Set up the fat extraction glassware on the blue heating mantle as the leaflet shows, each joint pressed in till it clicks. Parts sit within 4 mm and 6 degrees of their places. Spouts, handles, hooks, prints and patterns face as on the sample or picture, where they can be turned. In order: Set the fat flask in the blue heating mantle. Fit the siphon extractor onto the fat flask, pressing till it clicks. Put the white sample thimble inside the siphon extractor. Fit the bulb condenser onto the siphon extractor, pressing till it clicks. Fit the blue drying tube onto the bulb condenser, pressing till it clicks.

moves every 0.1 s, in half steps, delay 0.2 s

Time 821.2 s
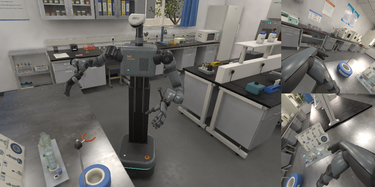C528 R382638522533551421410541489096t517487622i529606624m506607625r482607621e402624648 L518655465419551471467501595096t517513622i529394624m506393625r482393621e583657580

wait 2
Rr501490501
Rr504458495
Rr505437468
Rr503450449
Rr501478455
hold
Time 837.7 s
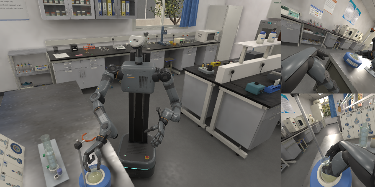C528 R446690402526562426406498465028t517523624i526570625m506567624r486542556e422661529 L518693465419551471467501595096t517513622i529394624m506393625r482393621e583695580

Rt500494500i501505500m500507500r500499502
Rt500492500i501508500m500510500r500499505
Rr500499505
R500498500r500499506
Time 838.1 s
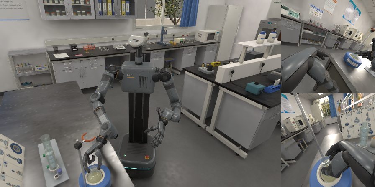C528 R446691402526563426406498465040t517518624i526575625m506574625r487541558e422661529 L518693465419551471467501595096t517513622i529394624m506393625r482393621e583695580

Rr500499505
Rr500499504
hold
Rr500500501
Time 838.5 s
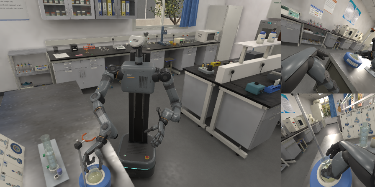C528 R446691402526562426406498465048t517515624i526579625m506578625r487540566e422661529 L518693465419551471467501595096t517513622i529394624m506393625r482393621e583695580

Rr500500501
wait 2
R491484520
R479466539t500498500i500503500m500503500e442500523
R460454553500498500500t500492500i501508500m500509500
R445448561501494498500t500491500i501509500m500509500
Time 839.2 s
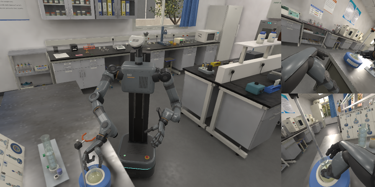C528 R443686407526562426406498465050t517513624i527581625m506580625r487540567e416661532 L518693465419551471467501595096t517513622i529394624m506393625r482393621e583695580

R429450560503486499500
R418454551502478501500i500502500e402476565
R409460547500474500500e406464570
R404466544501474498500e417462574
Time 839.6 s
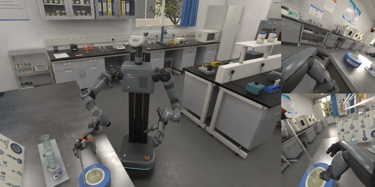C528 R429676418533563429410498457066t517506624i527588625m506588625r487540567e396659544 L518693465419551471467501595096t517513622i529394624m506393625r482393621e583695580

R402470543503474499500e427452572
R403476541502474501500e435444574
R402480543500474500500e445436568
R404484544500474500500
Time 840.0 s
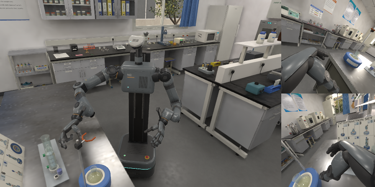C528 R405670429548563439422499438066t517505624i527588625m506588625r487540567e379648560 L518693465419551471467501595096t517513622i529394624m506393625r482393621e583695580

R407486543502474501500
R409492542503476499500
R413496540501480498500
R418500535502480501500e494472520
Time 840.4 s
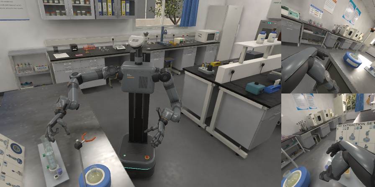C528 R387668438558563448434499425066t517505624i527588625m506588625r487540567e372633572 L518693465419551471467501595096t517513622i529394624m506393625r482393621e583695580

R421504533502478501500e499514511
R417510537503476499500e501532498 L500500500
R408514541502474501500
R409518540500476500500
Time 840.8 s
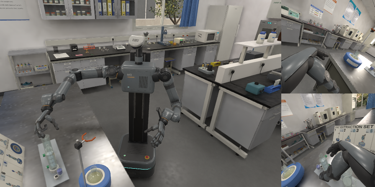C528 R366669447566564460448500415066t517505624i527588625m506588625r487540567e371632575 L518693465419551471467501594096t517513622i529394624m506393625r482393621e583695581

R420528535500480500500
R455542521500488500500
R485546508502494501500
R497528501
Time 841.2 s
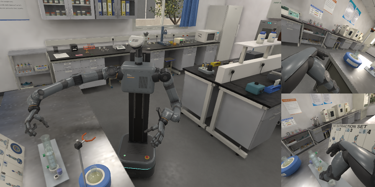C528 R352677453571563468459500409066t517505624i527588625m506588625r487540567e374640568 L518693465419551471467501594096t517513622i529394624m506393625r482393621e583695580

R500506500
hold
hold
R508510493
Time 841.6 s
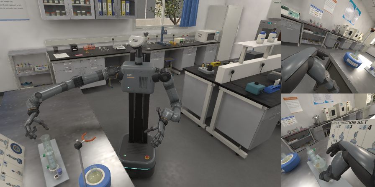C528 R352679453571564469459501409066t517505624i527588625m506588625r487540567e375641567 L518693465419551471467501595096t517513622i529394624m506393625r482393621e583695580

R519522485
R526526485
R525524486499500502500t500502500i500498500m500497500
R522518489t500504500m500498500
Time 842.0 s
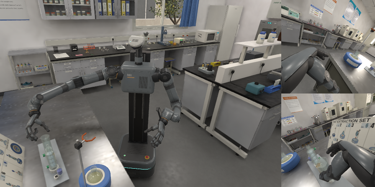C528 R356683451570564469459501409066t517505624i527588625m506588625r487540567e375643566 L518693465419551471467501594096t517513622i529394624m506393625r482393621e583695580

R518514492t501515499i499493500m500493499r500501498
Rt500503500i500498500m500498500r500501500
Rt501509500i500494500m500494500r500500499
R500500500t500495500i500501500m500501501r500500501
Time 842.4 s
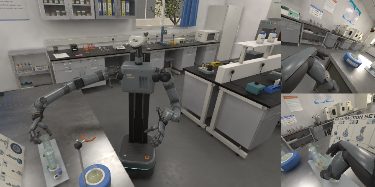C528 R359686449570564469459500409049t517515624i527581625m506581624r487541566e376645566 L518693465419551471467501595096t517513622i529394624m506393625r482393621e583695580

Rt500503500i500495500m500495500
Rt500503500i500495500m500495500r500500501
Rt500504500
Rt500504500i500495500m500495500
Rt500499500i500498500m500495500
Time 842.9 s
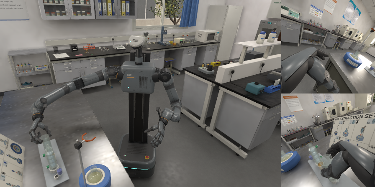C528 R359686449570564469459500409044t517517624i526577625m506577625r487541567e376645566 L518693465419551471467501595096t517513622i529394624m506393625r482393621e583695580

Rt500505499i500497499m500498499
Rt501520496i499491498m500493497r500500498
Rt503533491i499485497m500487496r500500497
Rt503536489i499483496m500484495
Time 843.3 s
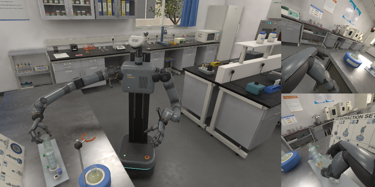C528 R359686449570564469459500409041t517518623i526575624m506575624r487541566e376645566 L518693465419551471467501595096t517513622i529394624m506393625r482393621e583695580

Rt504536489i498481496m500483495r500500497
Rm500482495r500500497
Rr500500497
Rt504536488r500500497
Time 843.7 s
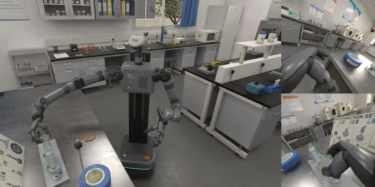C528 R359686449570564469459500409039t516519623i526575624m506574624r487541562e376645566 L518693465419551471467501595096t517513622i529394624m506393625r482393621e583695580

hold
R502500501r500501497e505524498
Re511540497
Re514542494
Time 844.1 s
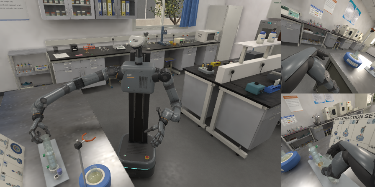C528 R359686449570564469459500409039t516519623i526575625m506574624r487541558e376647566 L518693465419551471467501595096t517513622i529394624m506393625r482393621e583695580

R501500498t505536488r500501499e519542490
Re524542485
Re527540483
Re529536479
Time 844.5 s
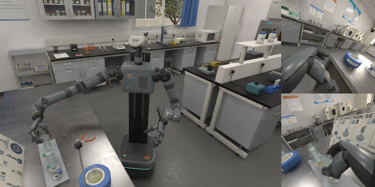C528 R359686449570564469459500409039t517519624i526575625m506574624r487542557e380656564 L518693465419551471467501595096t517513622i529394624m506393625r482393621e583695580

Re531534476
Re534530470
R500500500e529522475
Re515510485
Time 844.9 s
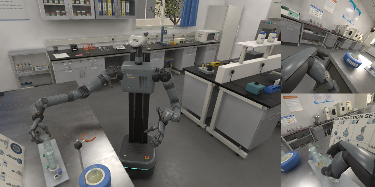C528 R359686449570564468459500409039t517519624i526575625m506574624r486542557e387664559 L518693465419551471467501595096t517513622i529394624m506393625r482393621e583695580

hold
hold
R500474500
R502446501
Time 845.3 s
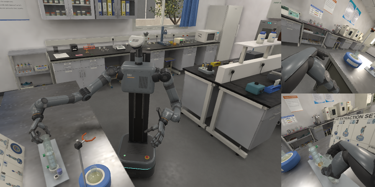C528 R359686449570564469459500409039t517519624i526575625m506574624r486542557e389665557 L518693465419551471467501594096t517513622i529394624m506393625r482393621e583695580

R509422505497506501500
R518414509500516500500
R541432517500526500500
R564458525500532500500
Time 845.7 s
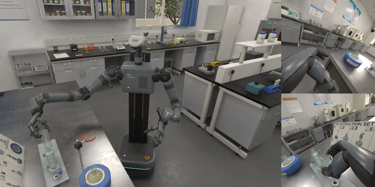C528 R361669450567564462451500413039t517519624i526575625m506574624r486542557e387666560 L518693465419551471467501595096t517513622i529394624m506393625r482393621e583695580

R575478529501534498500
R578484528498534499500
R579492531498534499500
R576498532499536497500
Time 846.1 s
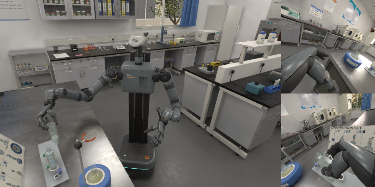C528 R376664456554564446429499429039t517519624i526575625m506574624r486542557e392678573 L518693465419551471467501595096t517513622i529394624m506393625r482393621e583695580

R576506532501536498500
R576512532500534500500
R576514532500534500500
R575514533501536498500
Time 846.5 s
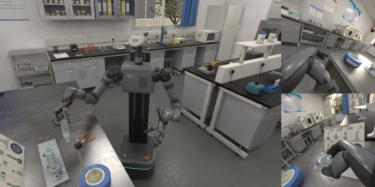C528 R390665463539564434414500449039t517519624i526575625m506574624r486542557e402689579 L518693465419551471467501595096t517513622i529394624m506393625r482393621e583695580

R573512537501536498500
R571512540502534501500
R570508542502534501500
R569506546503536499500
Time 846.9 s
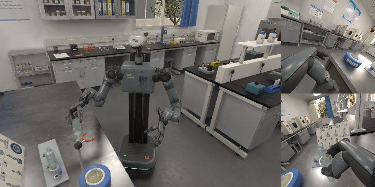C528 R407667472518563425403500477039t517519624i526575625m506574624r486542557e414696582 L518693465419551471467501595096t517513622i529394624m506393625r482393621e583695580

R567504549503536499500
R567500552500532500500
R566496555500524500500
R558496553503516499500e525504500
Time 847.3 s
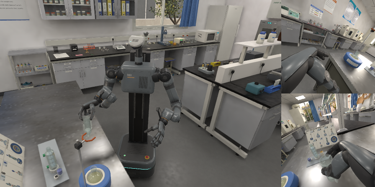C528 R421667484498563422400501503039t517519624i526575625m506574624r486542557e424699581 L518693465419551471467501595096t517513622i529394624m506393625r482393621e583695580

R535498532e512502499
R513502509
hold
hold
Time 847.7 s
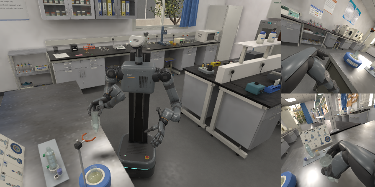C528 R427666490494563423400501509039t517519624i526575625m506574624r486542557e428700581 L518693465419551471467501595096t517513622i529394624m506393625r482393621e583695580

hold
hold
B501500502
B505500510
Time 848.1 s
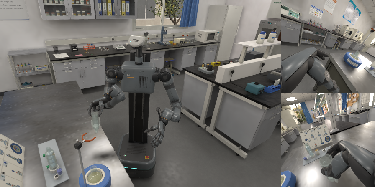C528 R427666489495564423400501508039t517519624i526575625m506574624r486542557e428700581 L518693465419551471467501594096t517513622i529394624m506393625r482393621e583695580

B512500521
R502500496 B518501533
L505502496 B523501543
R505500496 B528501551
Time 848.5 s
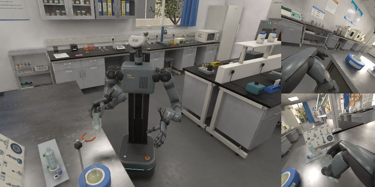C528 R435666479500564423400501501039t517519624i526575625m506574624r486542557e429700572 L528693461421551465460501592096t517513622i529394624m506393625r482393621e584695581

B532502558
B536502565
L503502499 B539503570
B541503573
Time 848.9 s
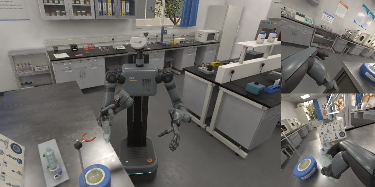C528 R457666457513564424401501485039t517519624i526575625m506574624r486542557e437700546 L551693455428551453446501584096t517513622i529394624m506393625r482393621e588695582

B542503576
B543503576
B543503577
B542503575
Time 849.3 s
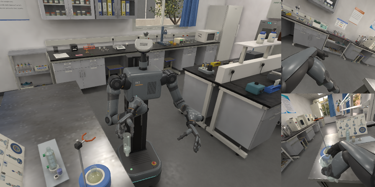C528 R499666431532564430409501459039t517519624i526575625m506574624r486542557e453700515 L590693453443551436426501567096t517513622i529394624m506393625r482393621e592695585

B540503571
B537503567
B534503560
B530502551
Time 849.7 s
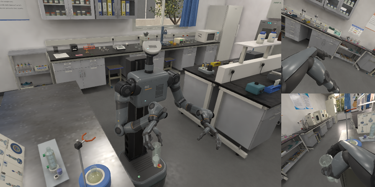C528 R534667418545564438418501442039t517519624i526575625m506574624r486542557e476700489 L619693458456551426414501552096t517513622i529394623m506393625r482393621e595695589

B525502542
L497498501 B519501533
B514501524
R495498502t506536488m500483494 L496498500 B508501514
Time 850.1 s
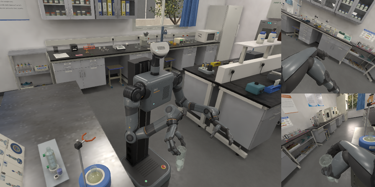C528 R560667414553564445427501431039t517519624i526575625m506574624r486542557e493700476 L639693465467551421408501539096t517513622i529394623m506393625r482393621e597695591

hold
R495498502
hold
hold
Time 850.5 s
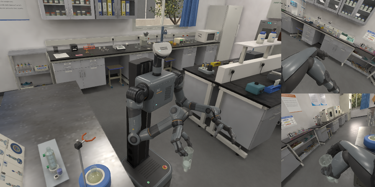C528 R564666413554564446429501430038t518519624i526575625m506574624r486542557e495700474 L642693466469551420407501537096t517513622i529394623m506393625r482393621e597695591

hold
L500500500
hold
hold
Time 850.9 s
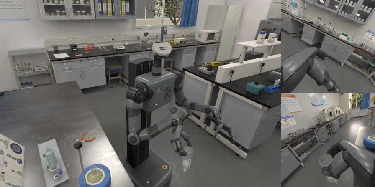C528 R564666413555564446429501430038t518519624i526575625m506574624r486542557e495700474 L642693467469551420407501537096t517513622i529394623m506393625r482393621e597695591

hold
Rt503536488
R496502495 B500500500
R478510482500502500500
R458518464500508500500e474504520
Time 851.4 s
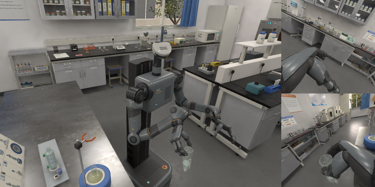C528 R563667413555564446429501430038t518519624i526575625m506574624r486542557e495700474 L642693467469551420407501537096t517513622i529394623m506393625r482393621e597695592

R442524451500518500500
R436526445500526500500
R439524449500532500500
R443520454500536500500e501500494
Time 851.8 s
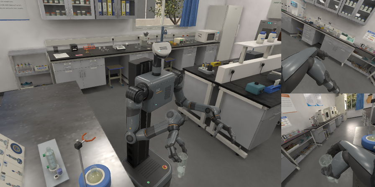C528 R550673401546564439419501441038t518519624i526575625m506574624r486542557e489700477 L642693467469551420407501537096t517513622i529394623m506393625r482393621e597695592

R446516457500538500500e509498487
R447512458500538500500e515498485
R447512458500538500500e516496483
R447510460499538502500
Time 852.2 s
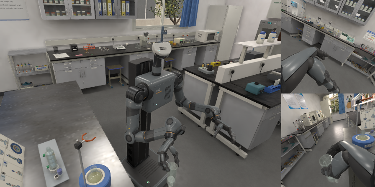C528 R538676391527565429406502466038t518519624i526575625m506574624r486542557e491700476 L642693467469551420407501537096t517513622i529394623m506393625r482393621e597695592

R445506459499538502500
R445504459500536500500e528496481
R444502461500536500500
R442496464500536500500
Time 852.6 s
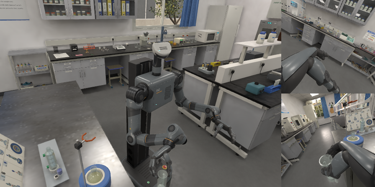C528 R525678382505565424400501494038t518519624i526575625m506574624r486542557e496699471 L642693467469551420407501537096t517513622i529394623m506393625r482393621e597695592

R442492464500538500500
R442490464500538500500e530484469
R440486468500536500500e534482470
R441480471500536500500e529480463
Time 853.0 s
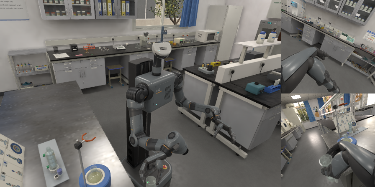C528 R513677375486565426402501519038t518519624i526575625m506574624r486542557e501696465 L642693467469551420407501537096t517513622i529394623m506393625r482393621e597695592

R440474472499538502500e534476462
R441472475499538502500e544472465
R441470480500536500500e536470463
R441468482500536500500e525466457
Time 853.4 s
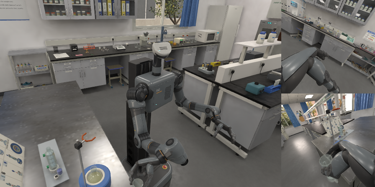C528 R499673369465565433411500546038t518519624i526575625m506574624r486542557e509691456 L642693467469551420407501537096t517513622i529394623m506393625r482393621e597695592

R439466488499536502500e525464457
R437466491499536502500e528462460
R437466496498536499500e526458460
R439466504498538499500e523456462
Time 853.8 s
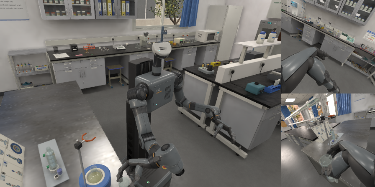C528 R485666366448565445427499568038t518519624i526575625m506574624r486542557e515683447 L642693467469551420407501537096t517513622i529394623m506393625r482393621e597695592

R439468513500538500500e519458465
R440470520500536500500t503536488e516460470
R444472529499536502500e516462474
R449472536499536502500e517462477
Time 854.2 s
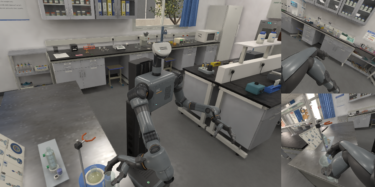C528 R469658370433565464452500588038t517519624i526575625m506574624r486542557e520673439 L642693467469551420407501537096t517513622i529394623m506393625r482393621e597695592

R454476543500536500500e518464480
R457478552500536500500e516468483
R453478563502536501500e513474489
R452480569502534501500e511480492
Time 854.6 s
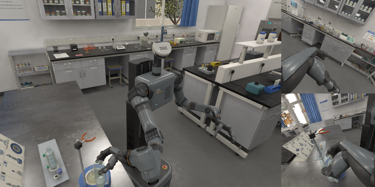C528 R458653380426565484478499598038t517519624i526575625m506574624r486542557e524666435 L642693467469551420407501537096t517513622i529394623m506393625r482393621e597695592

R453484570500526500500e514488499
R460488567499516502500e520492506
R470496552499508502500e522494510
R478504536e520496509
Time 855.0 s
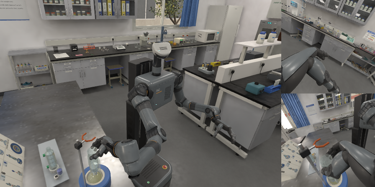C528 R448650396424565497495499600038t517519624i526575625m506574624r486542557e527662435 L642693467469551420407501537096t517513622i529394623m506393625r482393621e597695592

R489504517
hold
hold
R501502503501498498500e508496502
